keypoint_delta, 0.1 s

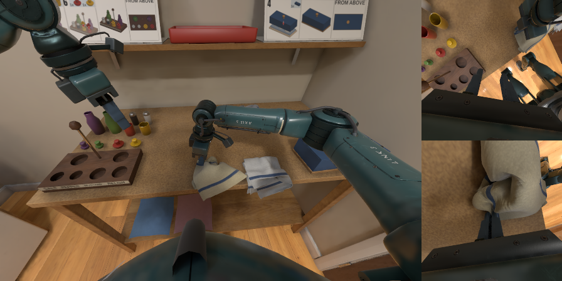R -35 414 354, -9 100 2, -17 0 -99, 3. L -223 190 293, 12 98 13, 72 1 -69, 39. Base. Head -6 41. Camera 476, 0 66 75, 100 0 0

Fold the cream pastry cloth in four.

R504481501501500504499500496 L500500500 B500500500 E501500
